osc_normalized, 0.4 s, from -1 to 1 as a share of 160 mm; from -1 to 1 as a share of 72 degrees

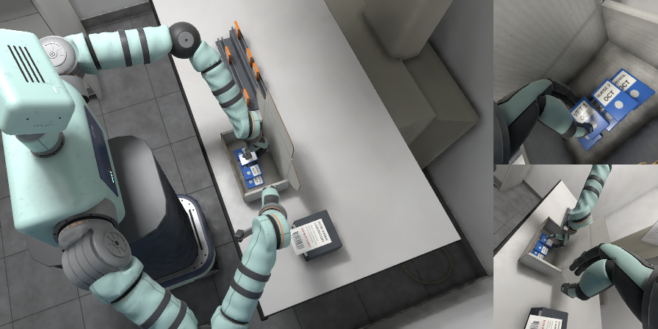R 427 -210 252, 15 0 -99, 35 94 6, 26, tips 13 20 104, 18 59 106, 4 59 105. L 463 30 37, -42 1 -91, -91 1 42, 40, tips 13 -13 104, 18 -66 105, 3 -66 106. Base. Camera 279 -446 1217, 12 35 -93, 94 -34 -1

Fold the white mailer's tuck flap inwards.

[0.000, 0.000, 0.000, 0.000, 0.000, 0.000, 0.35, 0.000, 0.000, 0.000, 0.000, 0.000, 0.000, 0.000, 0.000, 0.000, -0.043, -0.001, 0.300, 0.000, -0.135, 0.000, 0.02, 0.000, -0.010, 0.000, -0.003, 0.010, 0.000, 0.000, 0.012, 0.000, 0.000, 0.000, 0.000]
